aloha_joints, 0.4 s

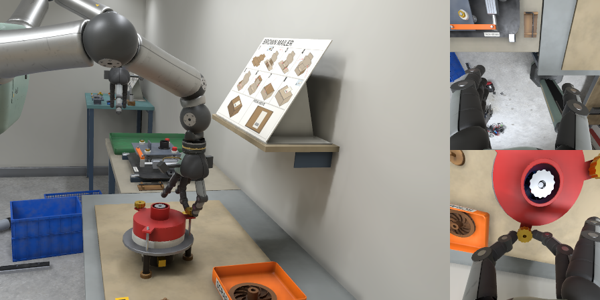R joints 107 34 -121 92 -68 12 34, 574 -230 156, 1 -1 -100, -39 92 -1, 22, tips 0 -21 145, 23 99 133, 0 18 146, -23 102 130. L joints -8 132 7 126 -60 30 -130, 398 392 312, 0 0 -100, 0 -100 0, 126, tips 0 76 145, 23 -74 147, 0 -74 147, -23 -74 147. Torso joints 824. Base. Camera 372 -1280 572, 25 94 -23, 97 -24 8
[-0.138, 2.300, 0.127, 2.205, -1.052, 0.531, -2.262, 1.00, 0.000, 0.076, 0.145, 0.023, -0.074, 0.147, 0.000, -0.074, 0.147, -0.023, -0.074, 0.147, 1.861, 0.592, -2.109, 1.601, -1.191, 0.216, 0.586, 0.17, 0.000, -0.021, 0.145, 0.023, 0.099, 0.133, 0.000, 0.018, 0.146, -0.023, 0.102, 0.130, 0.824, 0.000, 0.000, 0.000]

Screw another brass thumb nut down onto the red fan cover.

[-0.139, 2.299, 0.126, 2.206, -1.051, 0.528, -2.261, 1.00, 0.000, 0.076, 0.145, 0.023, -0.074, 0.147, 0.000, -0.074, 0.147, -0.023, -0.074, 0.147, 1.811, 0.614, -2.028, 1.587, -1.245, 0.182, 1.506, 0.04, 0.000, -0.004, 0.138, 0.023, 0.090, 0.139, 0.000, -0.005, 0.136, -0.023, 0.090, 0.139, 0.825, 0.000, 0.000, 0.000]
